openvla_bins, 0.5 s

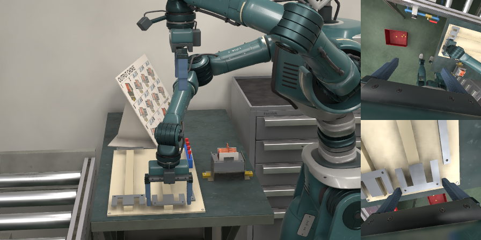R -33 232 1728, 0 92 38, 100 -3 7, 104. L 2 -96 1394, 1 95 31, -7 -31 95, 110. Base. Camera 788, -1 -95 -31

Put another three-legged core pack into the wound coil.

128 128 128 128 129 128 151 128 128 128 128 128 128 255 128 128 128
